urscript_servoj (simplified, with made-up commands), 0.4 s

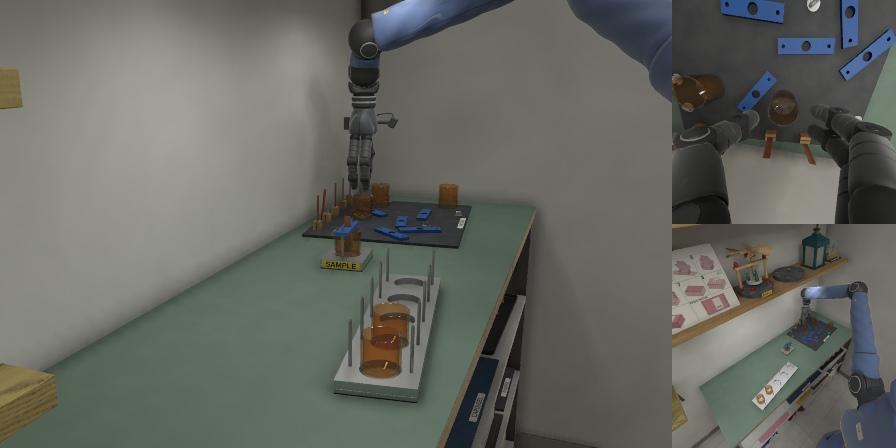R joints 18 123 -59 79 -59 38 18, 250 -1071 114, -1 1 -100, 66 75 0, 66, tips 0 -45 177, 15 43 178, -15 43 178. Torso joints 530. Base. Camera 1081 323 415, -46 -85 -25, -88 47 0
servoj([0.3155, 2.1551, -1.0245, 1.3780, -1.0366, 0.6578, 0.3191])
rq_move(145)
set_thumb([0.000, -0.045, 0.177])
set_index([0.015, 0.043, 0.178])
set_middle([-0.015, 0.043, 0.178])
set_torso([0.530])
set_base([0.000, 0.000, 0.0000])

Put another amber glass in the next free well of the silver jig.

servoj([0.3220, 2.1502, -1.0303, 1.3848, -1.0287, 0.6416, 0.3270])
rq_move(144)
set_index([0.015, 0.044, 0.178])
set_middle([-0.015, 0.044, 0.178])
set_base([0.000, 0.000, -0.0002])
